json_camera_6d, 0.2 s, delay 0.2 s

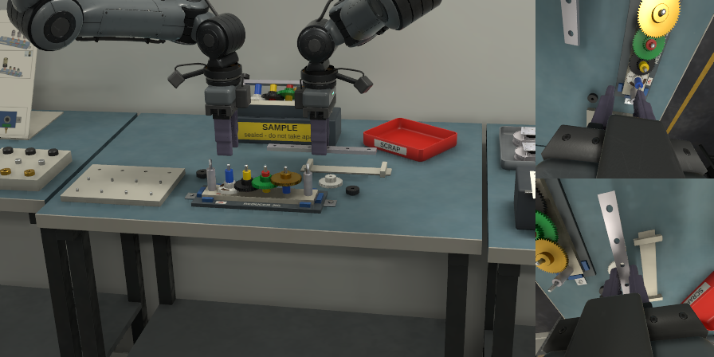R 102 -62 1724, 4 92 38, 22 -38 90, 17. L -75 -63 1669, 4 92 39, -21 39 -90, 33. Base. Camera 693, -4 -92 -39
{"right": {"position": [0.102, -0.062, 1.724], "rotation": [-0.976, -0.051, 0.213, 0.216, -0.383, 0.898], "gripper": 0.017}, "left": {"position": [-0.075, -0.063, 1.669], "rotation": [0.977, 0.047, -0.210, -0.211, 0.393, -0.895], "gripper": 0.033}, "base": [0.000, 0.000, 0.000]}

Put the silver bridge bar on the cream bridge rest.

{"right": {"position": [0.153, -0.042, 1.772], "rotation": [-0.976, -0.051, 0.214, 0.216, -0.389, 0.896], "gripper": 0.000}, "left": {"position": [0.010, -0.041, 1.636], "rotation": [0.976, 0.046, -0.211, -0.212, 0.393, -0.895], "gripper": 0.033}, "base": [0.000, 0.000, 0.000]}
